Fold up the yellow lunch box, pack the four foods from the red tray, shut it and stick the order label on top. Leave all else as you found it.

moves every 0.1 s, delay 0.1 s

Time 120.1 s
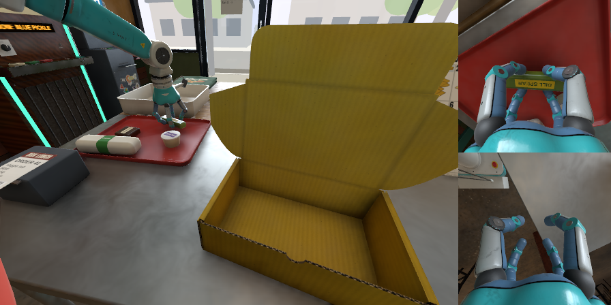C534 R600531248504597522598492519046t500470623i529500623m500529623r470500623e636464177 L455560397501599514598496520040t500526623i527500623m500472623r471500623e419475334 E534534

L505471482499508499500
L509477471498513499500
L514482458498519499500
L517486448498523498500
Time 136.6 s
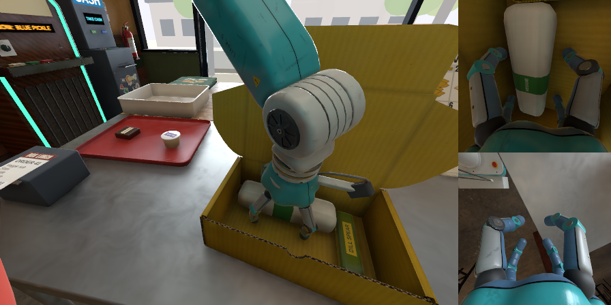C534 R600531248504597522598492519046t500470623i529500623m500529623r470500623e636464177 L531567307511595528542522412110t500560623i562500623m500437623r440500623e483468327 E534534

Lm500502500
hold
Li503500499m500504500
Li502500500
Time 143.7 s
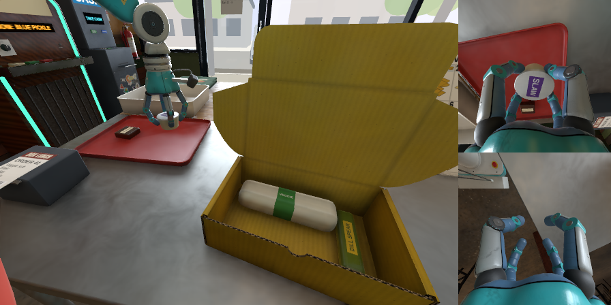C534 R600531248504597522598492519046t500470623i529500623m500529623r470500623e636464177 L466547360500600500545500411047t500529623i530500623m500469623r469500623e416449331 E534534

L527490442500502500500
L529491440500502500500
L530492439499502500500e523489504
L531493440499502500500
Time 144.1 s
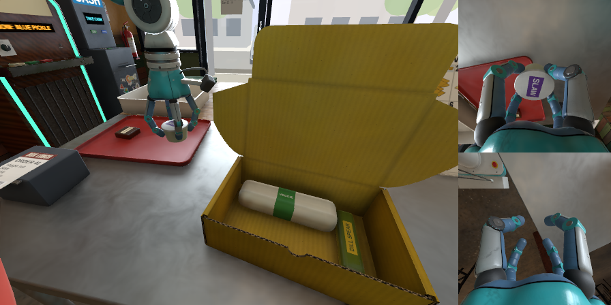C534 R600531248504597522598492519046t500470623i529500623m500529623r470500623e636464177 L478543335500600500542500409047t500529623i530500623m500469623r469500623e422444331 E534534

L534494442500502500500
L537495446
L542496453e556500505
L546497459499500499500e560502500
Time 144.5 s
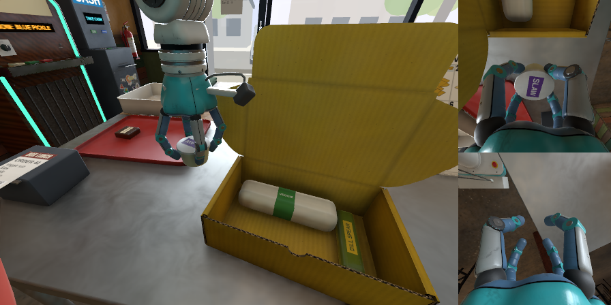C534 R600531248504597522598492519046t500470623i529500623m500529623r470500623e636464176 L495542312499600501540501408047t500529623i530500623m500469623r469500623e443443334 E534534

L547500466e556505497
L543505472e552510494
L533513479
L523521485
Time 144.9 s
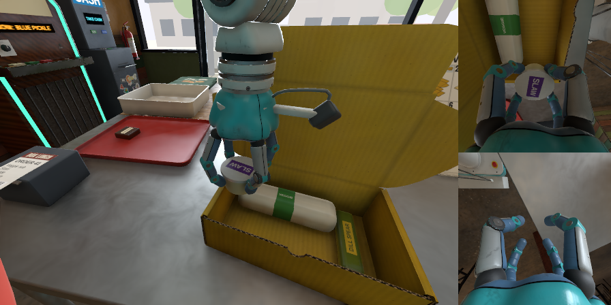C534 R600531248504597522598492519046t500470623i529500623m500529623r470500623e636464177 L513545299500600500540500408047t500529623i530500623m500469623r469500623e465448332 E534534

L512529492i488499496m499515496r515499495
L504534497i488499496m499515496r515499495
L500533499i488499496m499515496r515499495
L499529499i487499496m499516495r515499495
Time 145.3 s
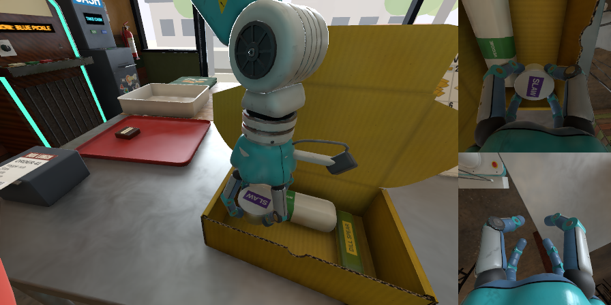C534 R600531248504597522598492519046t500470623i529500623m500529623r470500623e636464177 L516559297500600500540500408047t500529623i530500623m500468623r469500623e472459332 E534534

L499522499i487499496m499516495r515499495e506517499
L499516500t500493498i491499498m499512497r511499497e506512499
L499508500t500497499i497500499m500504499r504500499
Lt500501500i501500500m500499500r499500500
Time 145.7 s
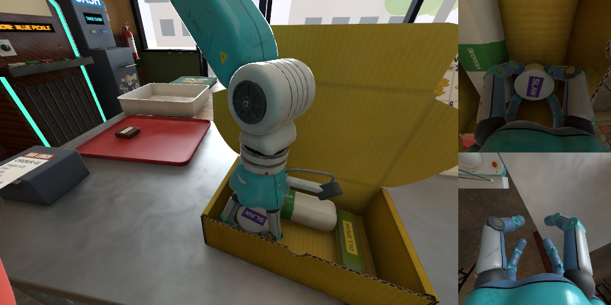C534 R600531248504597522598492519046t500470623i529500623m500529623r470500623e636464177 L516567297500600500540500408047t500529623i530500623m500468623r469500623e474465331 E534534

Lt500502500i502500500m500498500r498500500
Lt500503500i503500500m500497500r497500500
Lt500504500i504500500m500496500r496500500
Lt500507500i508500500m500493500r494500500
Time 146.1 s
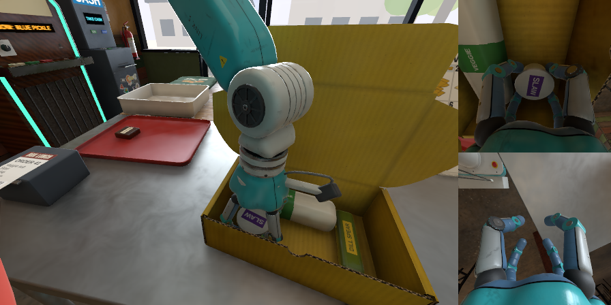C534 R600531248504597522598492519046t500470623i529500623m500529623r470500623e636464177 L516567297500600500540500408054t500533623i532500623m500465624r466500624e474465331 E534534

Li509500500r496500500
Li509500500m500497500
Li507500500
Lm500501500
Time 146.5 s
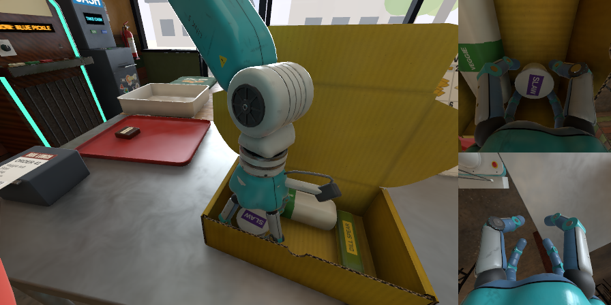C534 R600531248504597522598492519046t500470623i529500623m500529623r470500623e636464177 L516567297500600500540500408064t500538623i540500623m500461624r462500623e474465332 E534534

hold
hold
L500482499i501500500
L500465500
L497459501i497500500
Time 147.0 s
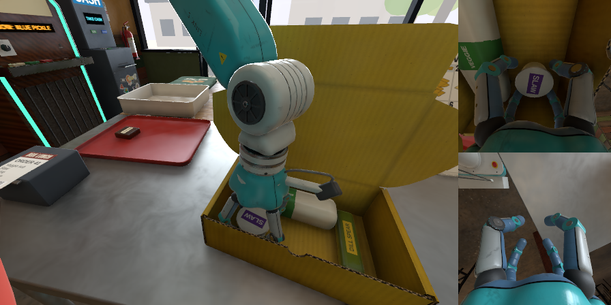C534 R600531248504597522598492519046t500470623i529500623m500529623r470500623e636464176 L516562297500600500540500408064t500538623i542500623m500461624r462500623e472459332 E534534

L492462504t500501500r499500500
L482469511i497500500
L470477518i499500500m500499500r498500500e464477505
L458484525t500501500
